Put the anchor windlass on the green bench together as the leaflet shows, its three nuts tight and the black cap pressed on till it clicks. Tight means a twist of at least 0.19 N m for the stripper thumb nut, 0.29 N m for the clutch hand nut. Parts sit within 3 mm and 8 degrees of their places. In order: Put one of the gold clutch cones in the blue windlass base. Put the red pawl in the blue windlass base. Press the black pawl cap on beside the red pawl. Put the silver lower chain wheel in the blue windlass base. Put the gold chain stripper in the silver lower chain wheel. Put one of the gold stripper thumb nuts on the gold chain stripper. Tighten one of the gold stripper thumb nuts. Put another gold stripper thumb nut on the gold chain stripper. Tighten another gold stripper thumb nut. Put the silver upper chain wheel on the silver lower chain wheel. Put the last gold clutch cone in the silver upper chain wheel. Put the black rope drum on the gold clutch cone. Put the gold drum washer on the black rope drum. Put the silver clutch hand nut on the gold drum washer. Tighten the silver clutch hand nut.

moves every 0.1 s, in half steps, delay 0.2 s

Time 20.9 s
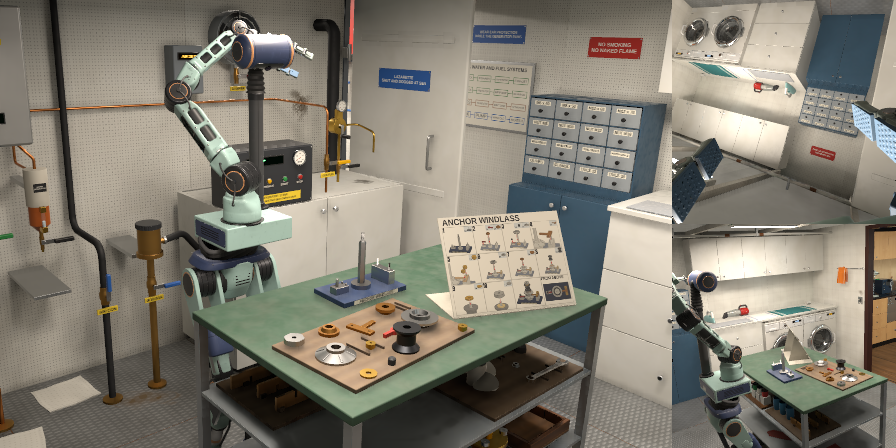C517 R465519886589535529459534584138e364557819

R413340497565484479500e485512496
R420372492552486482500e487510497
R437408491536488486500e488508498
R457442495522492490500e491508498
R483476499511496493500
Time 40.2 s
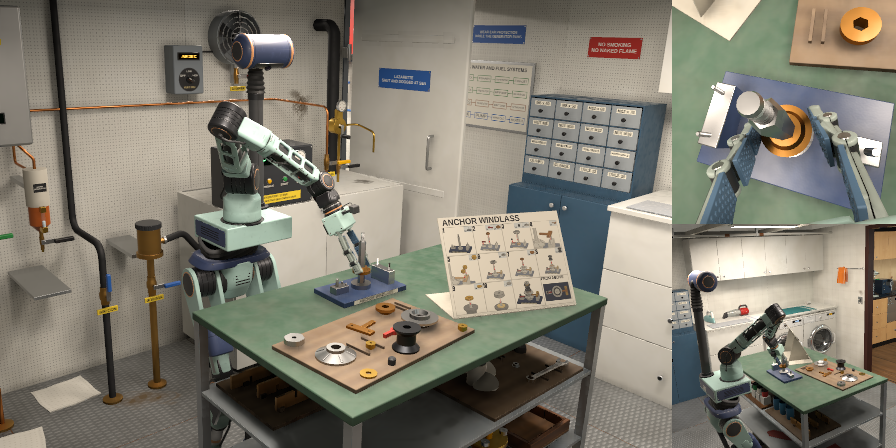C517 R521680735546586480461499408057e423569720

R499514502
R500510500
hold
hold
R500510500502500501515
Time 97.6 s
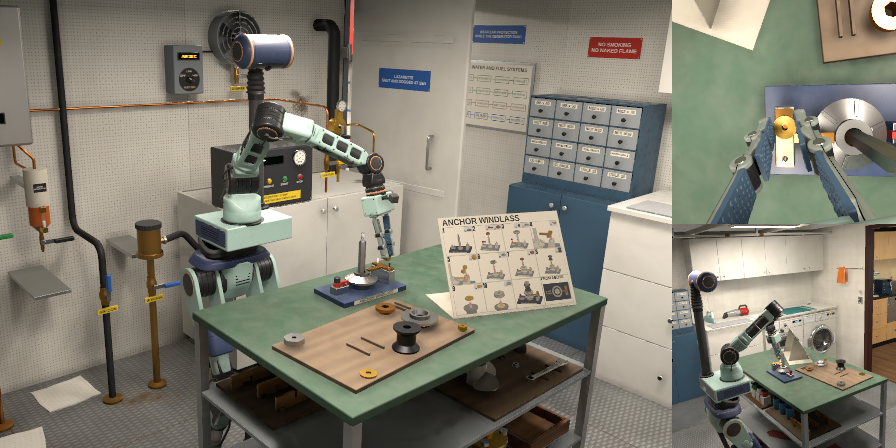C517 R544668744521596483441499419024e452566729

R500508500
R500508500
R500508500
R500508500
hold
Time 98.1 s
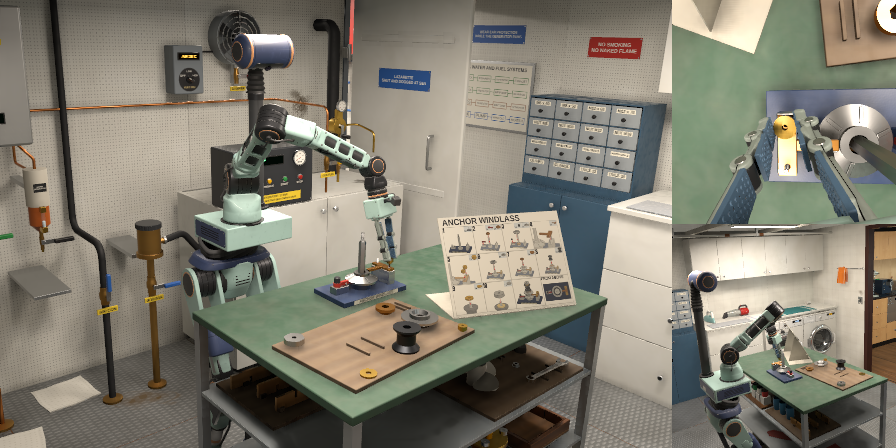C517 R545670744521596483441499419024e453567729

R500502500
hold
hold
R500506500
R500512500500500500510
hold
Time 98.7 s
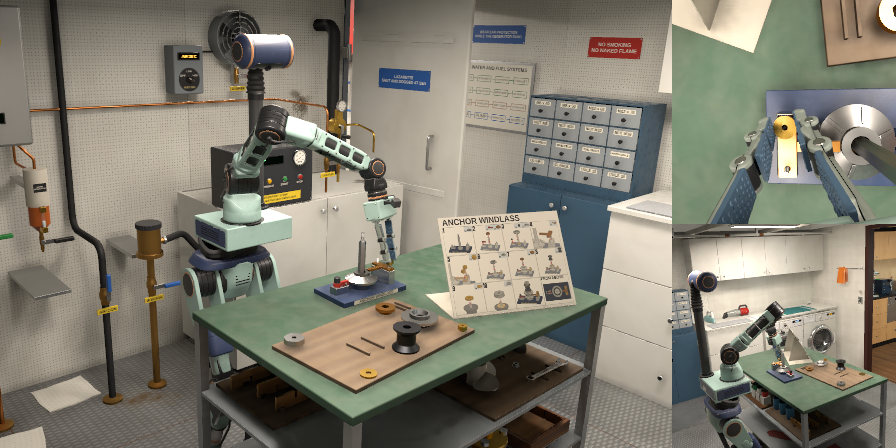C517 R545671744521596483441499419024e454567729

hold
hold
hold
R500502500505500507500
R501506498511500515500
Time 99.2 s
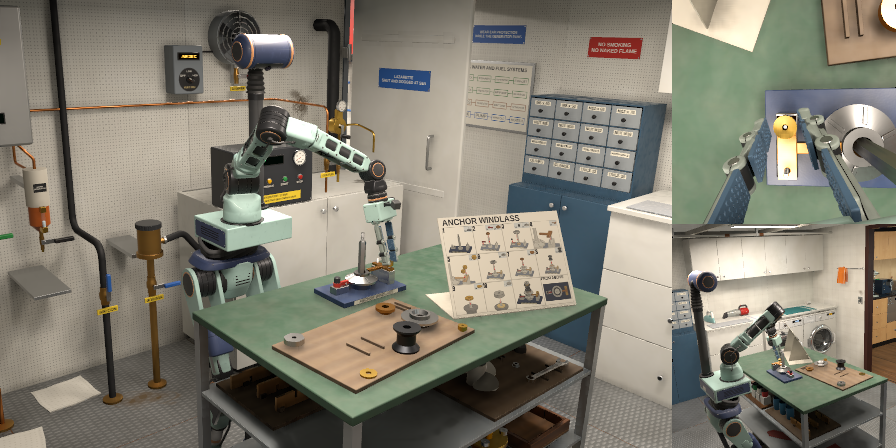C517 R545672744521596483441499419034e454567728

R503508497516502519500
R501508498517502523500
R500506500516500521500
R499504502513500516500
R499502502508500509500
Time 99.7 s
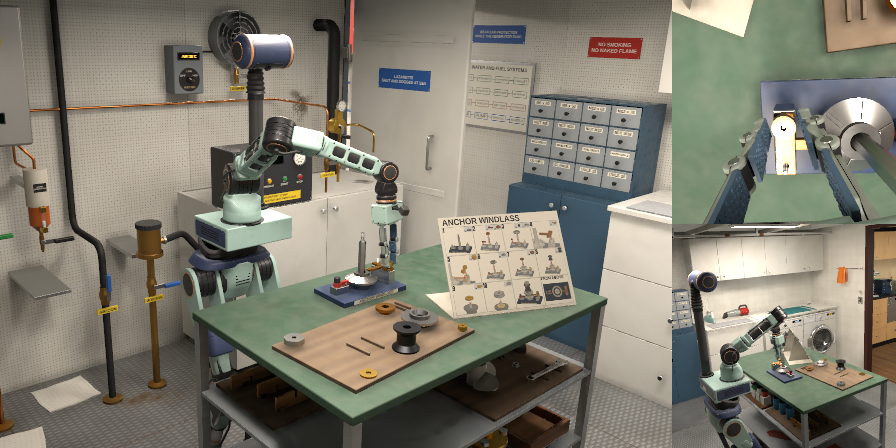C517 R545674744504600496441499420034e461576725

hold
hold
hold
R501500498498500499500
R503502497497494500500e498506496
R501502498497458500500e501518490
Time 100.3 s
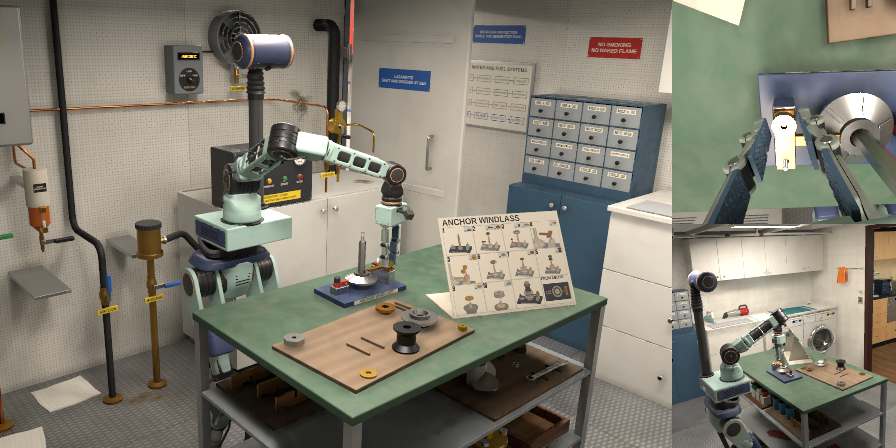C517 R545674744500600499441499419034e462578725

R500502500499418502500
R498500499499400502500
R501500498499396502500
R500500500499396502500
R500500500499398502500e496530483
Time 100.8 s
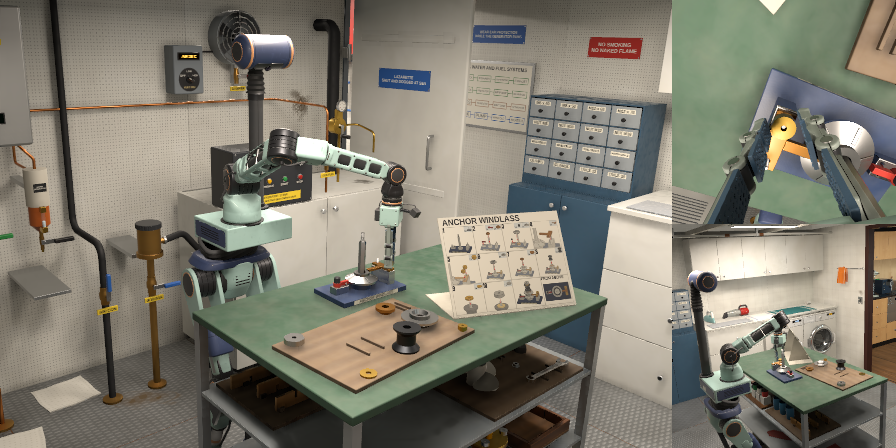C517 R545674744499600498509498400034e462584722

R498500499499398502500
R500500500500400503500
R502500501499396502500
R500502500499396502500e499526489
R500500500499398502500
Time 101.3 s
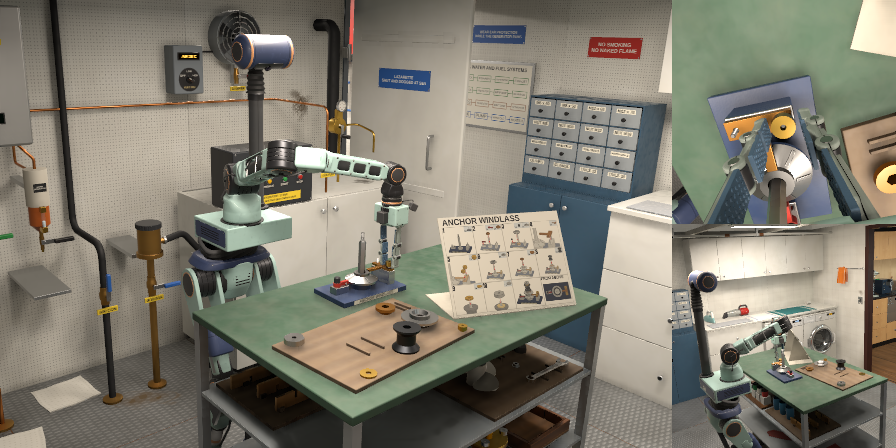C517 R545674744499600498587500451034e462591718

R498500499499398502500
R500500500500396503500e499524492
R500500500500398503500
R500502500499398502500
R498500499499404502500e500518494
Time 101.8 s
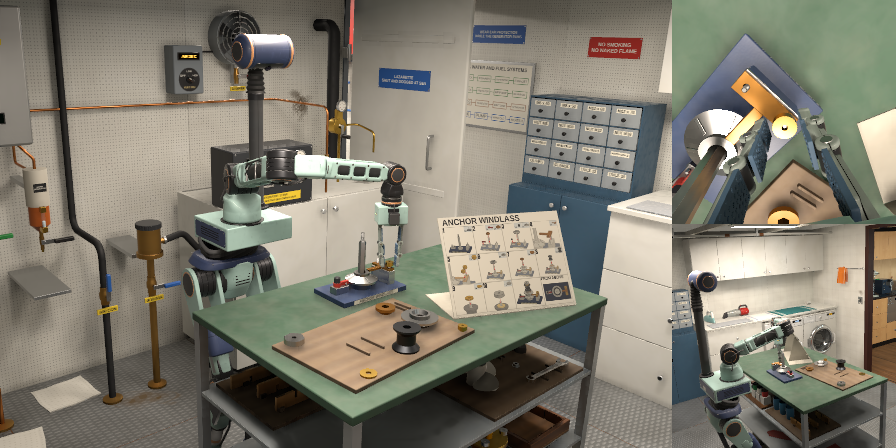C517 R545674744499600499593501537034e462597716

R500500500500440500500
R501502498500480500500
hold
R500500500500500500465
hold
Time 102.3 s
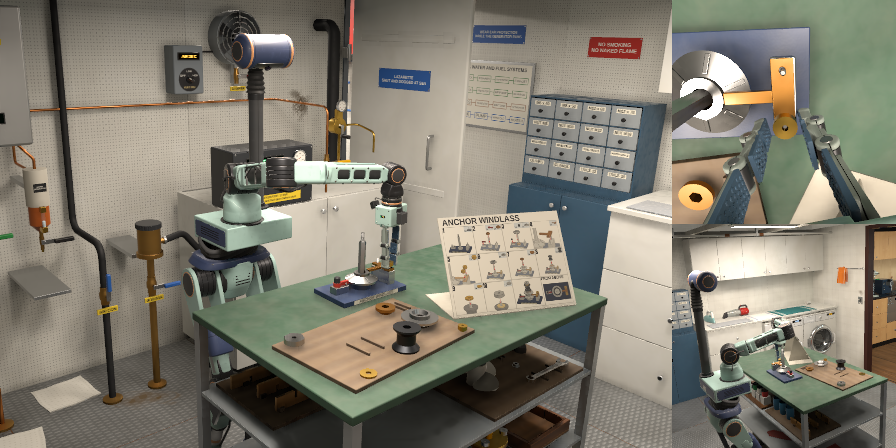C517 R545674744500600499559501581034e462600715

hold
hold
R498498499
hold
hold
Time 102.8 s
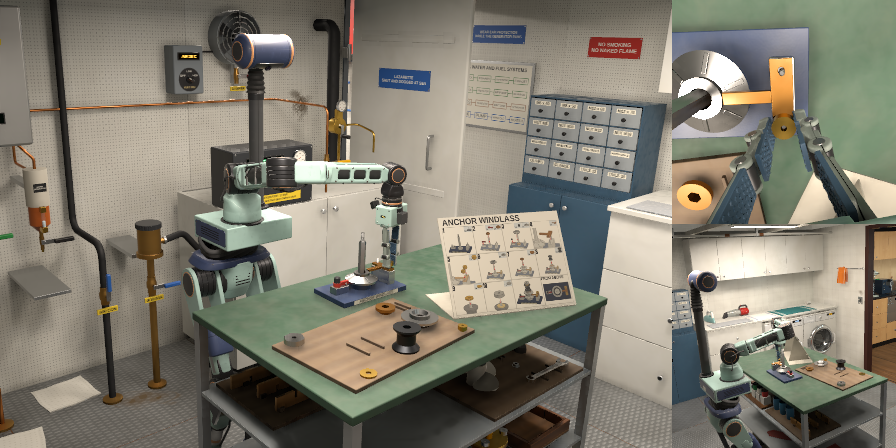C517 R545674744500600499559501581024e461600715

R498500499
R498502499499508502500
R498502499500546500500
R498502499500586500500
R498502499500602500500e500484506
R498502499501604498500
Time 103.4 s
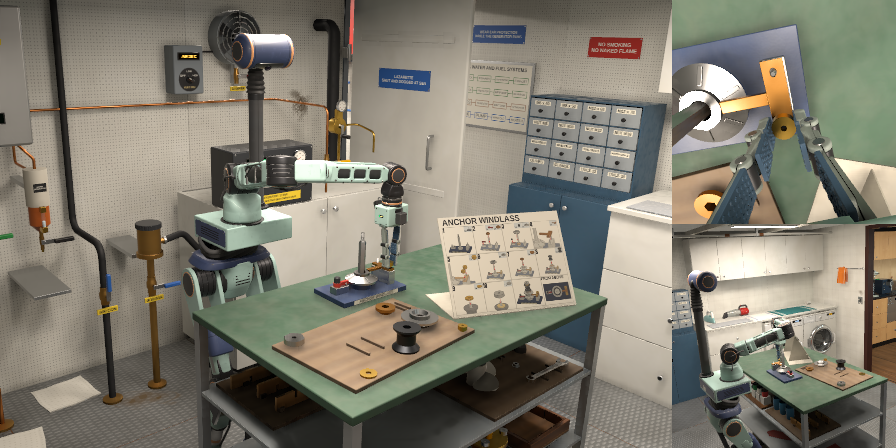C517 R545674744499600498588501548024e462597716

R498502499501604498500
R500502500501604498500
R500502500501606498500e499480507
R500502500500606497500
R500502500500604497500
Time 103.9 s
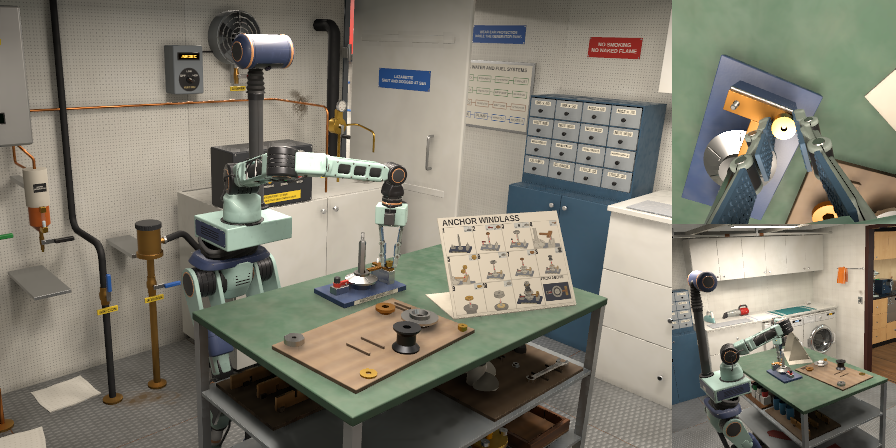C517 R545674744499600499587500451024e462592718

R500502500501606498500e501480508
R500502500501604498500
R500502500501604498500
R500502500500606500500
R500502500500606500500e505476515
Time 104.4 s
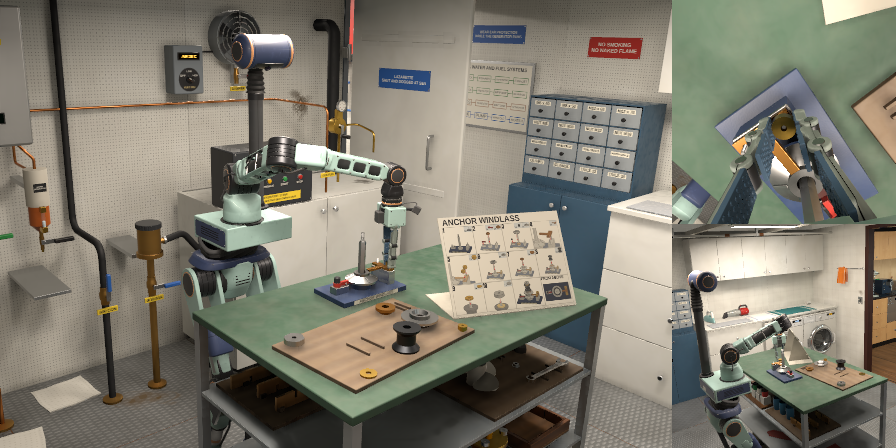C517 R545674744500600499516499401024e462585721

R500502500498604499500
R500502500498604499500
R500502500501604498500
R500502500501604498500e506478518
R500500500500604500500
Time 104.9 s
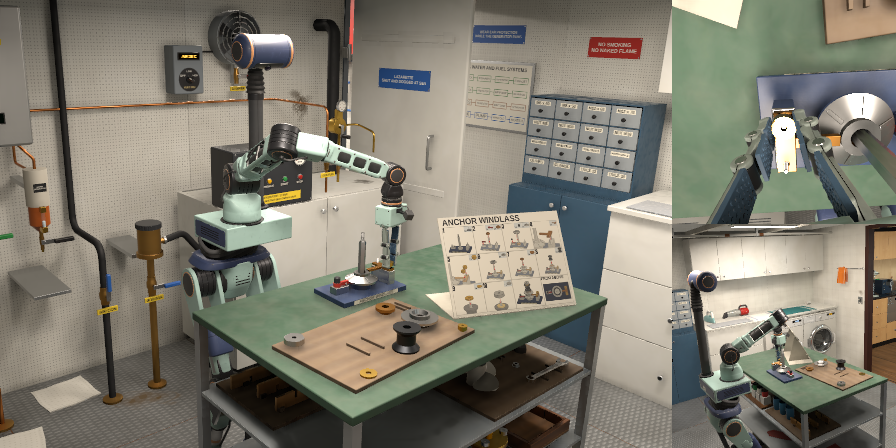C517 R545675744500600499418499442023e463577726

R500500500501604498500
R500500500501606498500
R500500500501604498500
R500502500501606498500e506478524
R499502502500606497500
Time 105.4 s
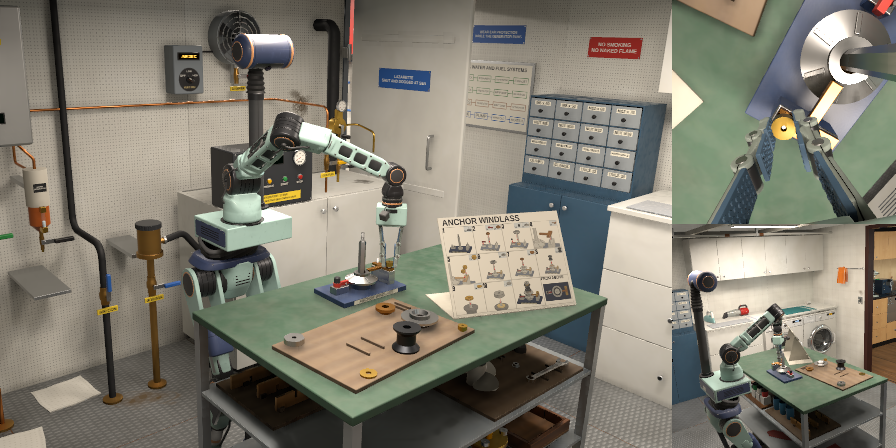C517 R545675744499600499404500528023e465570733

R499502502500606497500
R499502502500600497500
R499502502501562498500
R499502502500518500500
hold
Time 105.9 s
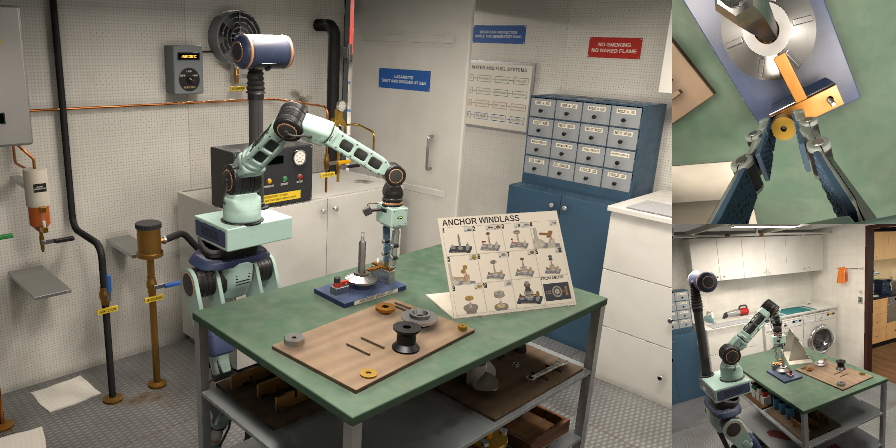C517 R545674743499600499461501592023e467565739

R499502502500500500500
hold
R499502502500500500512
hold
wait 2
R502498501500492500500
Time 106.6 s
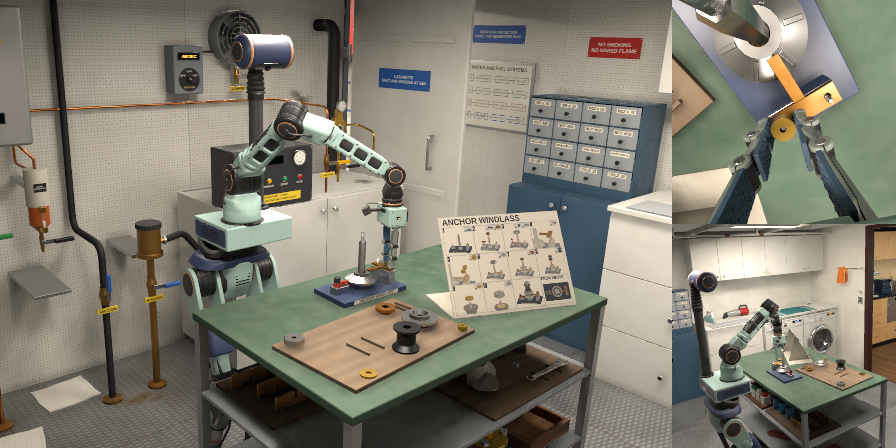C517 R545675744499600499461501592035e467565739

R502498501500456500500e494512482
R500500500500418500500
R500500497499400502500
R500498500499398502500
R500498500500398500500
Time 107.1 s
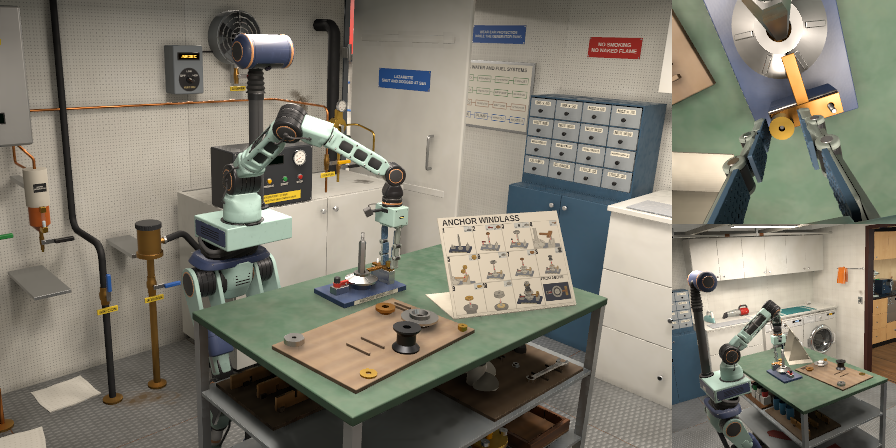C517 R545675744499600499420500560035e466568735

R500500497499398502500e491528471
R501500498499396502500
R500500500499398502500
R500500500499396502500
R500500500499398502500
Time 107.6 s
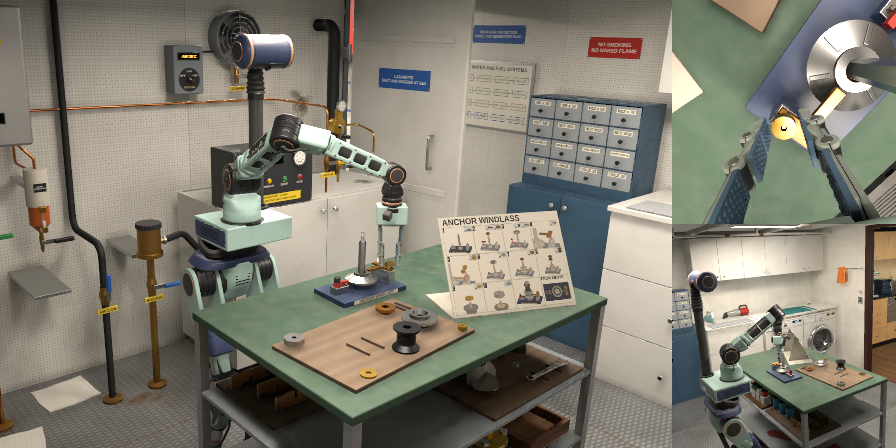C517 R545674744499600498403499476035e464575728

R500500500499400502500e494532476
R500500500499396502500
R500502497502400501500
R500502500500398503500
R500500500499396502500
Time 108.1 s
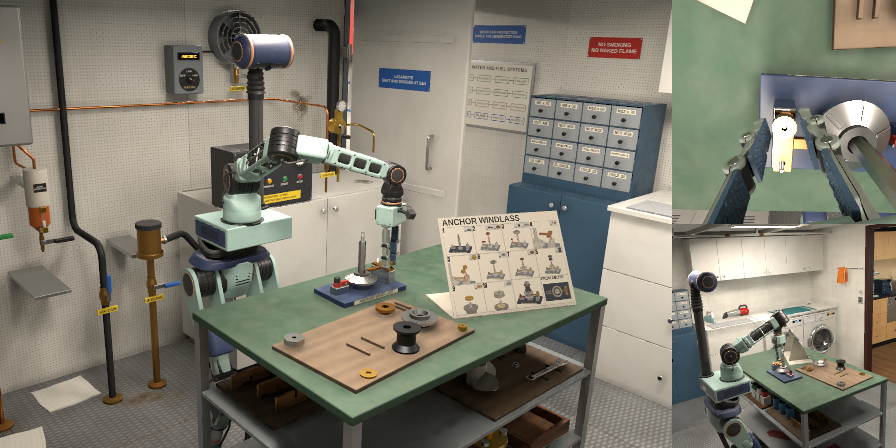C517 R545674744500600498465498406035e462583722

R500500500500398500500e497526485
R498500499499398502500
R500500500499398502500
R502500501499396502500e499528489
R500500500499398502500
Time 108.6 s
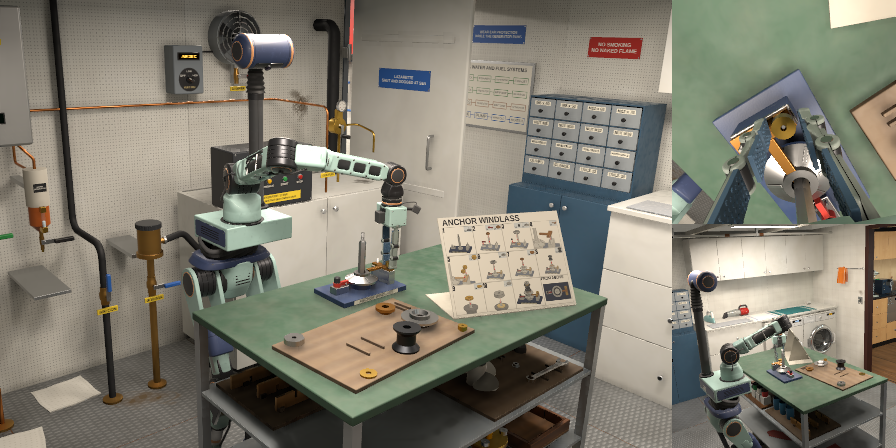C517 R545674744499600498567499426035e462589719

R498500499499400502500
R498500499499396502500e498524490
R500500500500398503500
R500502500499398502500
R502500501500398500500
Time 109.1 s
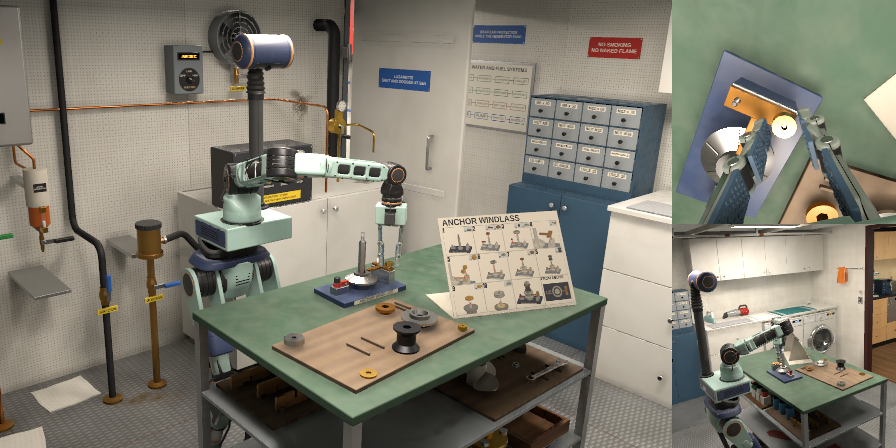C517 R545674744499600498599501514035e462596716

R498500499499400502500e502522494
R500500497499396502500
R500502500499404502500
R500500500499440502500
hold
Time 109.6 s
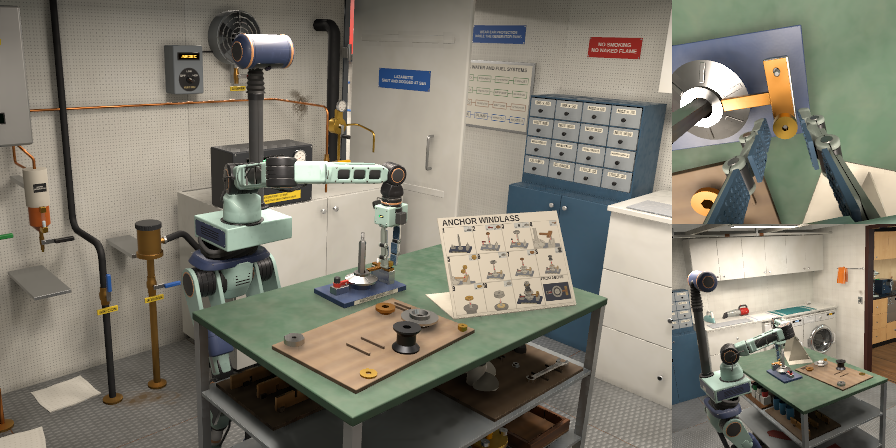C517 R545674744500600499552501585035e461600715

hold
R500500500500500500465
hold
hold
hold
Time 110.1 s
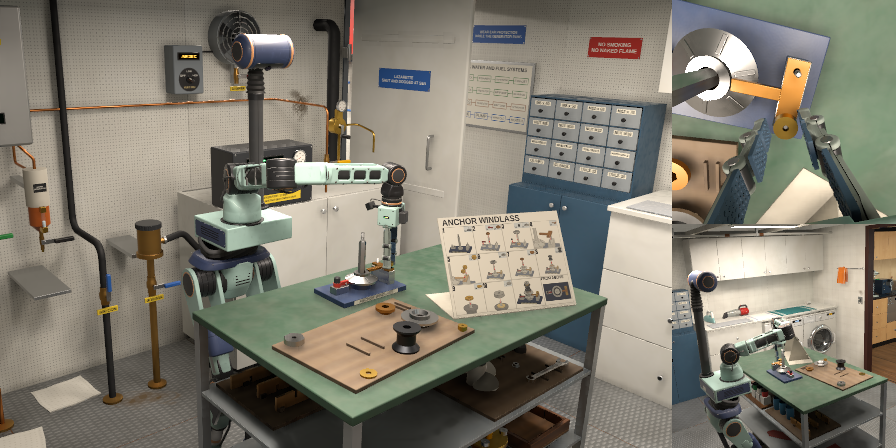C517 R545674744500600499537501593024e462601715

hold
hold
R500500497500510500500
R500500497500548500500e502498501
R500500497500588500500
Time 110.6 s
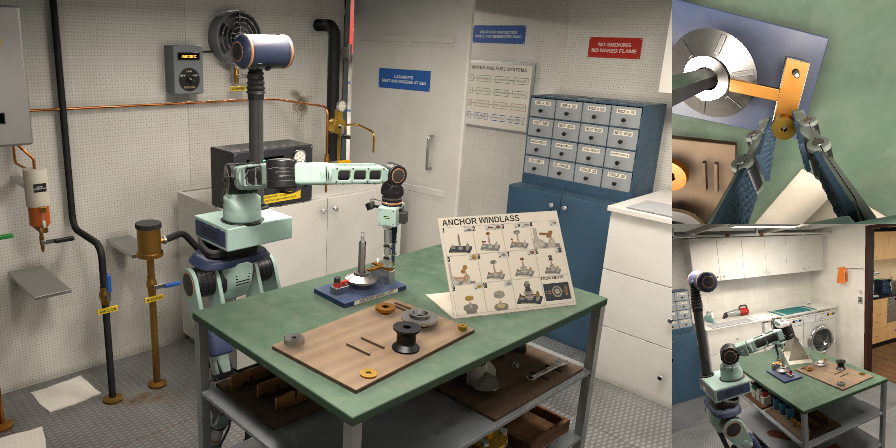C517 R545674744500600499537501593023e462600715

R500500497501606498500
R498500499501610498500e497484503
R498500499501610498500
R498500499500610497500
R498500499500612497500
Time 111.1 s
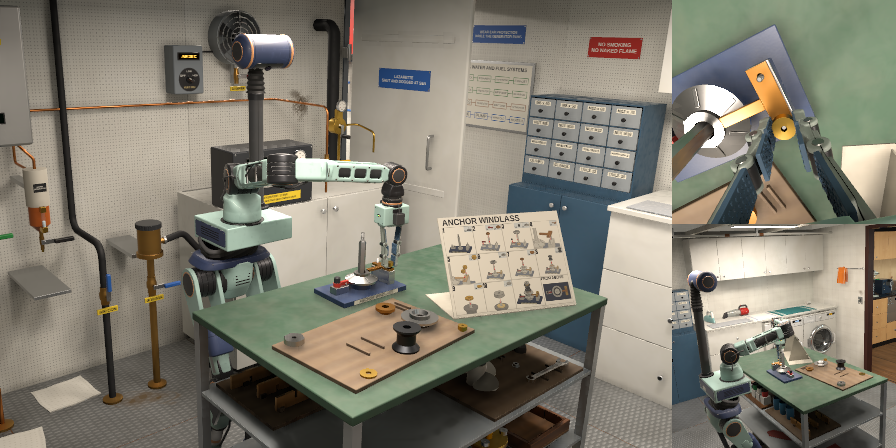C517 R545674744499600499597502522023e462596716

R498500499501610496500e496480505
R498500499500612497500
R498500499500612497500
R498500499500610497500e498478509
R500500500500610497500
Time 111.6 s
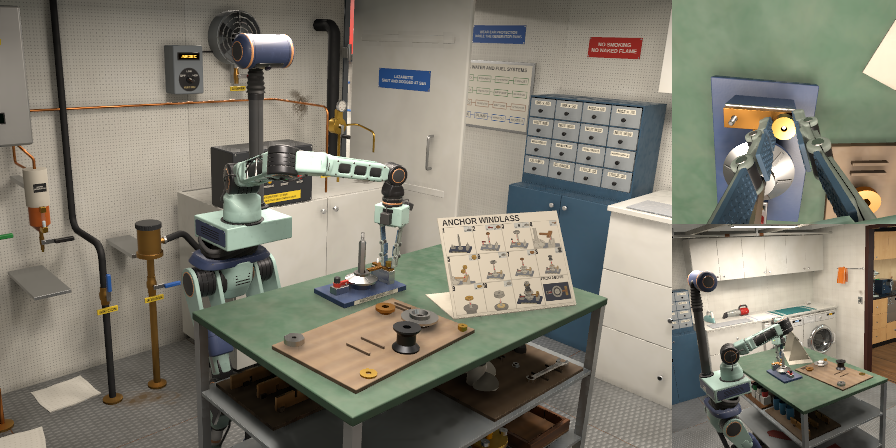C517 R545675744499600499568500427023e462590719

R500498500500612497500
R500498500500610497500
R500500500500610497500
R500500500500608497500e503474515
R500500500501608498500
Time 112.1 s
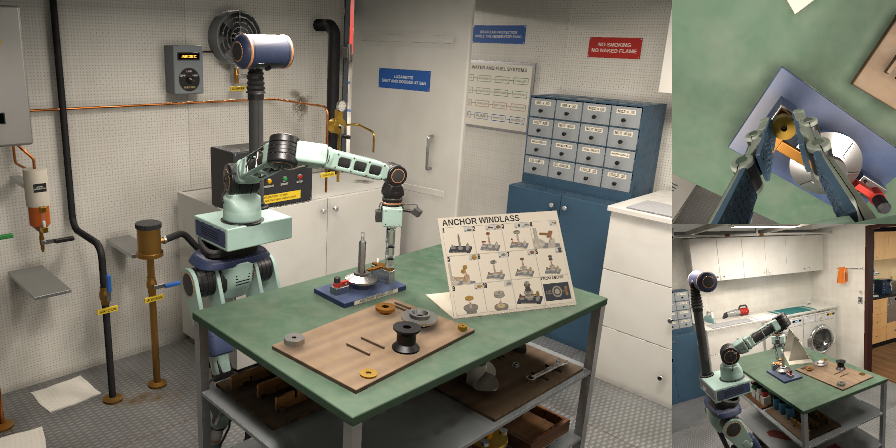C517 R545675744499600499469499405023e462582723

R500500500501608498500
R500500500501610498500
R500500500501608498500e504474520
R502500501500608497500
R500500503500608497500
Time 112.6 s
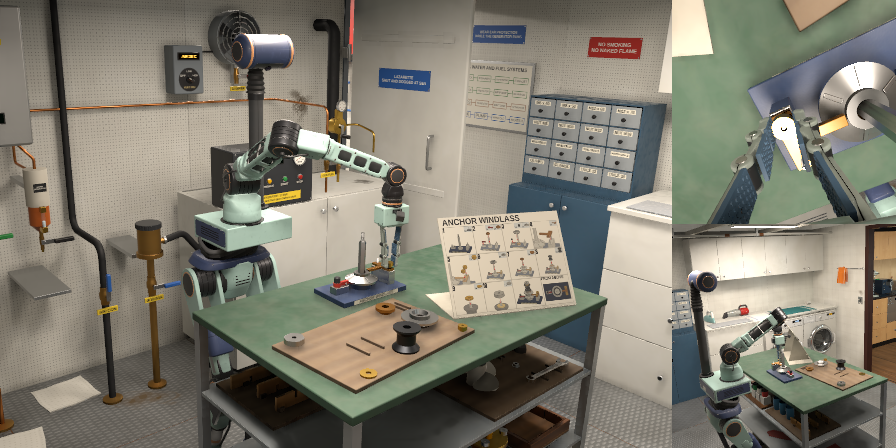C517 R545675744499600499405499468023e464575728

R500500503500610497500
R500500503500610497500e503476524
R500500503500610497500
R500500503500600497500
R500500503500562497500
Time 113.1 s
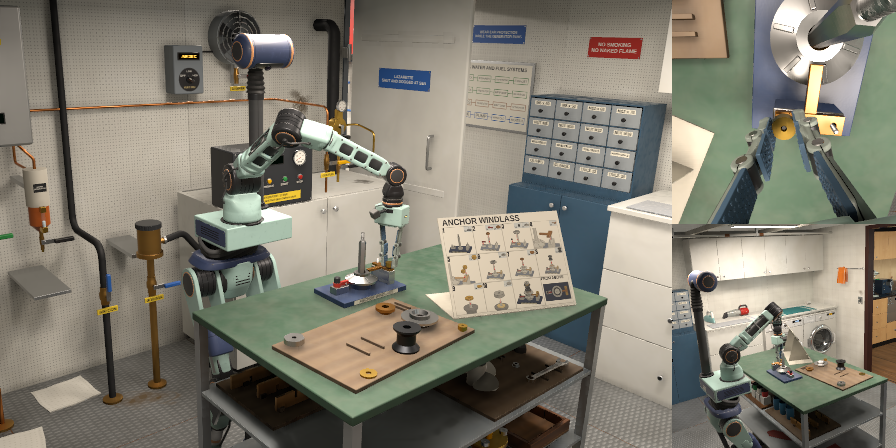C517 R545674744499600498433500574023e466568735

hold
hold
hold
R500500503501500498512
hold
